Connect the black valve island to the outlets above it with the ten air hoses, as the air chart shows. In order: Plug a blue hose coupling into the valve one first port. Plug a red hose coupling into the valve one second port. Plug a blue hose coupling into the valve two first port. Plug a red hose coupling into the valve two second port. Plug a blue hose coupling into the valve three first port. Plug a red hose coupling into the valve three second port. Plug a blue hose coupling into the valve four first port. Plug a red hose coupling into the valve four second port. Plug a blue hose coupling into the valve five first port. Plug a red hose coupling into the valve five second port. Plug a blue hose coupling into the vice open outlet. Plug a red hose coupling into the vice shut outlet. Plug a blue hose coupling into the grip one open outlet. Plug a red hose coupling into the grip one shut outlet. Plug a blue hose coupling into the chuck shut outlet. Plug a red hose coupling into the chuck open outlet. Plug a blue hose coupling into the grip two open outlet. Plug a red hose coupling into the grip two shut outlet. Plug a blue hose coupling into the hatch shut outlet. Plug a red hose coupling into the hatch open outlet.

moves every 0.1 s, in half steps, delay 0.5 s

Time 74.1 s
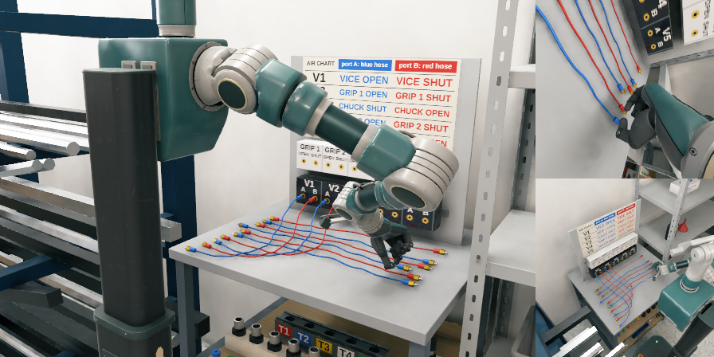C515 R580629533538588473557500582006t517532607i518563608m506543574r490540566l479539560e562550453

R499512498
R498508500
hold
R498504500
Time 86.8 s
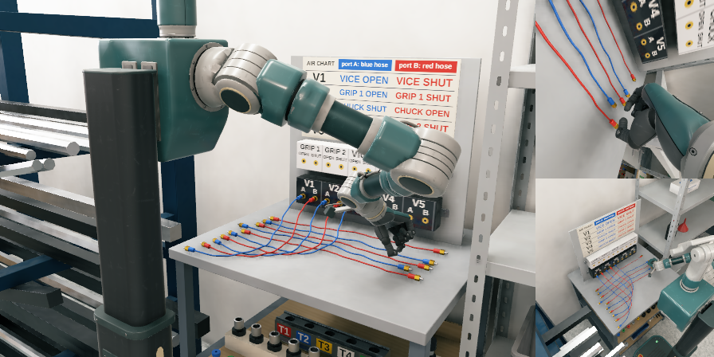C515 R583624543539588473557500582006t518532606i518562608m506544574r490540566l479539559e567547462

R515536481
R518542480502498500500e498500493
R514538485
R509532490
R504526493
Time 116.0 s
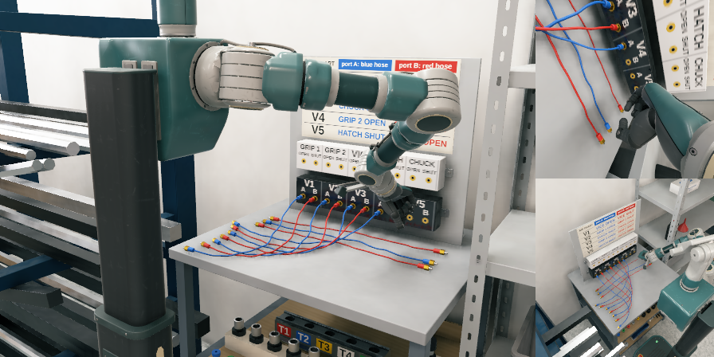C515 R591614565544588482538499592006t517532607i518562608m507543574r490540566l478539560e575523484

hold
hold
hold
R504518491
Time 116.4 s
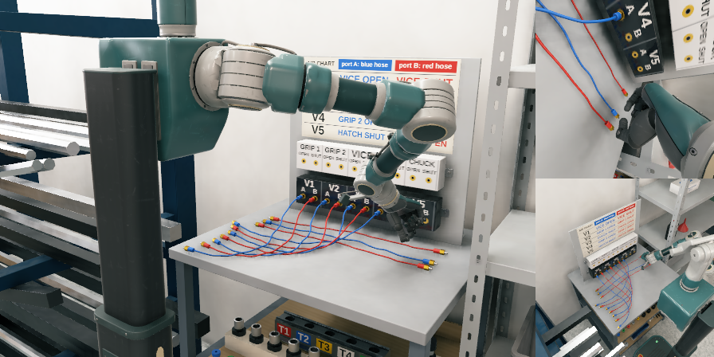C515 R595622559539588473557500582006t517532607i518562608m507543574r490540566l478539560e574528486

R513538483
R513544481500502500500
R510538486
R506532491
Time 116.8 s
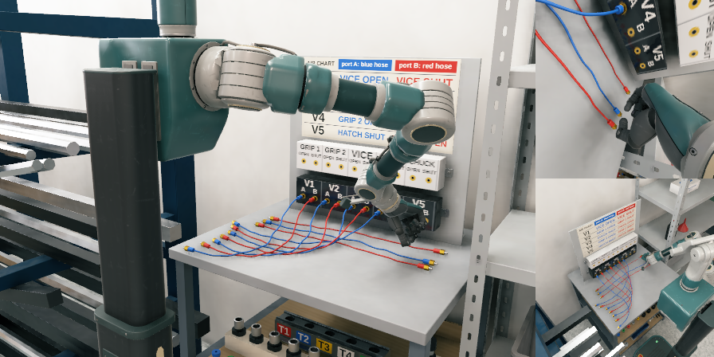C515 R595623559538588473558500582006t517532607i518562608m507543574r490540566l478539560e574529487

R504526493
R501518496
R499514498e497506512
R498510500
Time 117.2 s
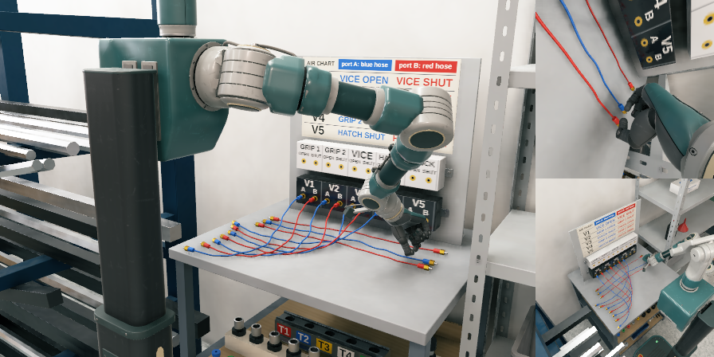C515 R597630556538588472558500581006t517532607i518562608m507543574r490540566l478539560e573532486

R498506501
R496504499
hold
hold
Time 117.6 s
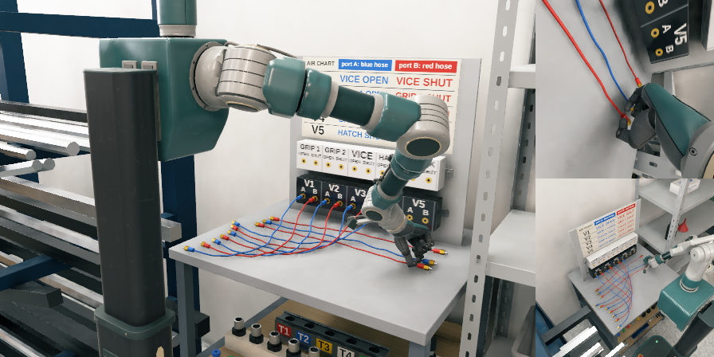C515 R599636554538588472559500581006t517532607i518562608m507543574r490540566l478539560e572536487

Rt501504499i501495500
R496502499
Rt500503500
Rt500502500i500496501
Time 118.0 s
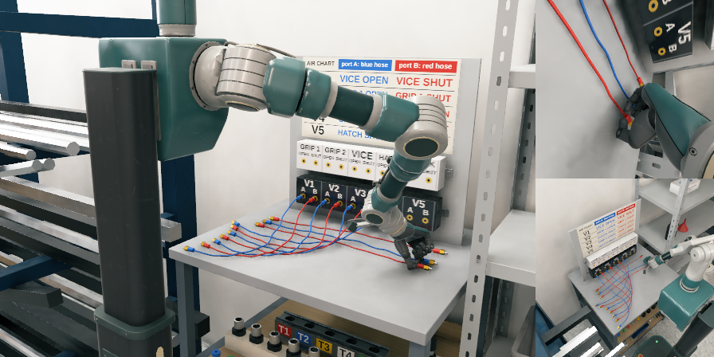C515 R599638555538588473559500581006t517532607i518562608m507543574r490540566l478539560e572536488

Rt500502500i500496501
Rt500502500i500496501
Rt500503500i501496500
Rt500498500i501495500
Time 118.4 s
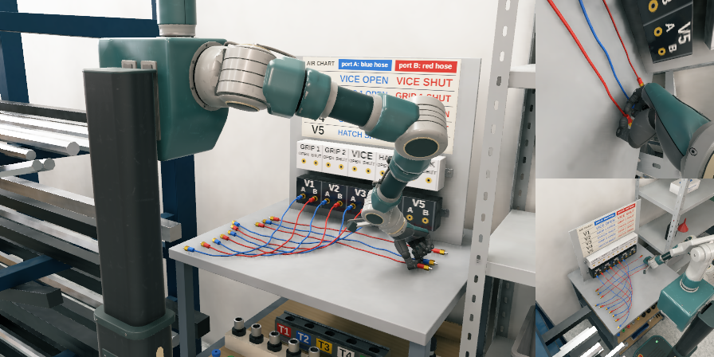C515 R599638555538588473559500581001t518535606i519558607m507543574r490540566l478539560e572536489

hold
Ri500495499
Rt500501500i500499500
Rt500506498i501497498m500500499r500500499l500500499
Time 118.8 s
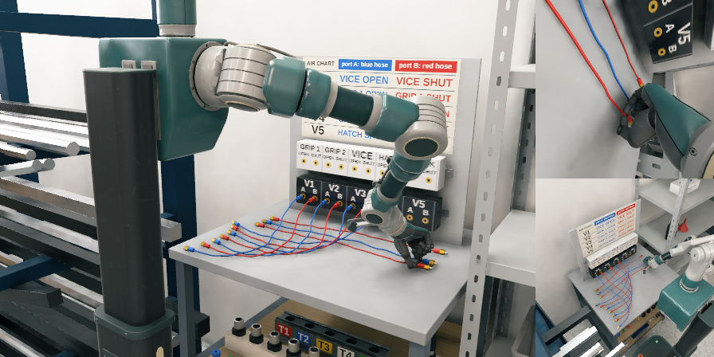C515 R599638555538588473559500581000t518537606i519554608m507543574r490540566l478539560e572536489

Rt501510495i502493495m500500497r500500497l501500497
Rt501512494i502490494
Rm500500497r500500497l501501497
Rm500500497r500500497l501501497
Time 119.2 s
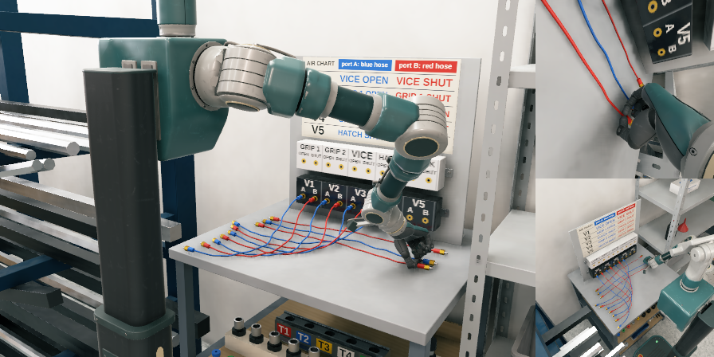C515 R599638555538588473559500581000t518535607i519551608m507543574r490540566l478539560e572536489

R496500499t501514492i503488492m500500497
R496488499498498500500t502521487i504483487m500500497r500500497l500500498
R498474501500492500500t503523484i505481484m500500497l500500498
R502460507500482498500t502519488i504483488m500500497r500501497l500500498
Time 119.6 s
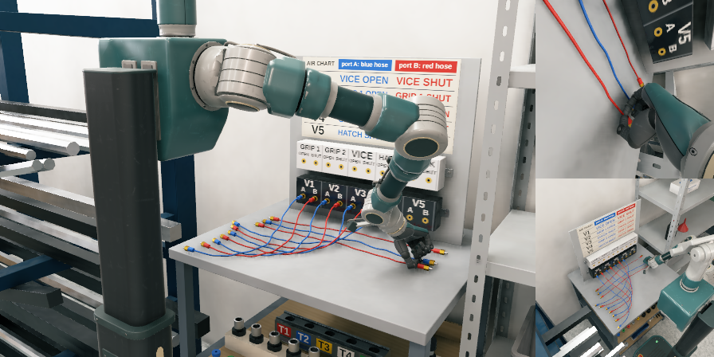C515 R599638555538588473559500581000t518537606i519551607m507543572r490540564l479539557e572536489

R503458511500470498500t501515491i503487491m500500497r500501497l500501498
R506460518500464498500t501511494i502490494m500500497l500501498
R505464520500464500500t501513492i503488492r500501498
R502466523500464500500t501512493i502489493m500501498l500501499
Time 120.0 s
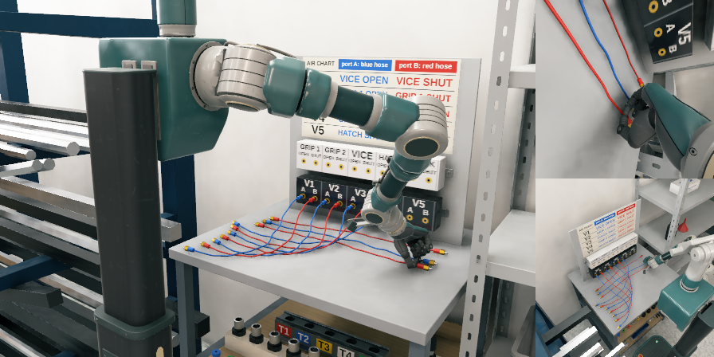C515 R599637555538588472558500581000t518537606i519550607m507543568r490540560l479540554e572535488

R500470523500464500500t501513492i503488492r499502499e505472495
R498472524500464500500
R497474526500464500500t501512493i502489493m500501500
R494476525500464500500t501513492i503488492
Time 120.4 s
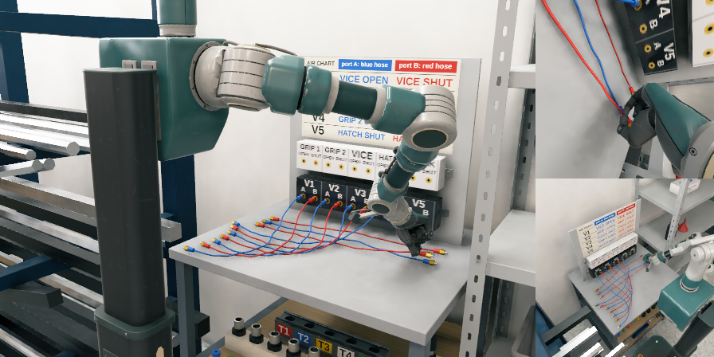C515 R600629558544588481541499591000t518538607i519551608m507544564r490541557l479541551e574530483

R489478526500464498500
R485480527502464499500t501513493i503489492
R483482527502464500500t501512493
R479486526500464500500
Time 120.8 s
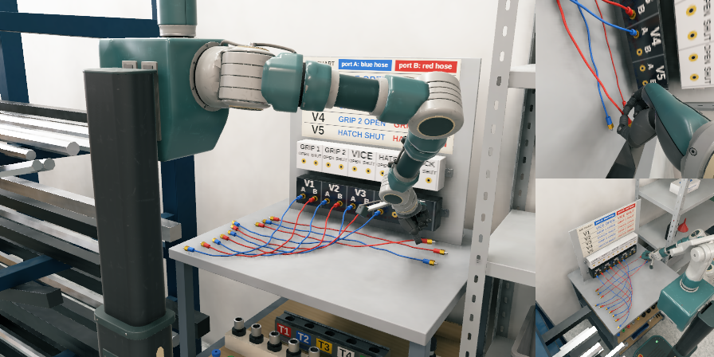C515 R601622563548588493515500599000t518538607i519551608m507545562r490542556l478542551e575524481

R477488527500464500500
R475492527500464500500
R475494525500466500500
R473498524500464500500
